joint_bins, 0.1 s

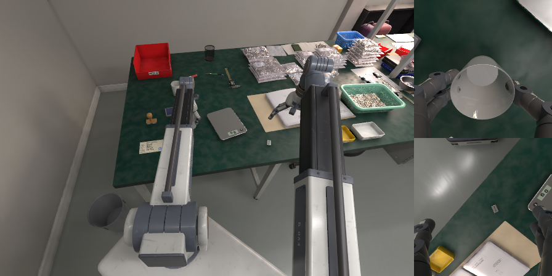R joints -22 103 218 0 -103 -68, 627 67 278, 0 0 -100, 0 100 0, 126, tips 0 -75 146, 12 74 147, -12 74 147. L joints 36 82 221 0 -83 54, 564 544 54, 0 -1 -100, 1 -100 1, 61, tips 0 39 145, 12 -38 146, -12 -39 146. Torso joints 635. Camera 22 45 838, 49 35 -79, 58 -81 0

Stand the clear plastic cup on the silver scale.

132 128 127 128 128 128 255 128 128 128 128 128 128 128 128 128 127 131 127 128 125 129 92 128 128 128 128 129 128 128 129 128 128
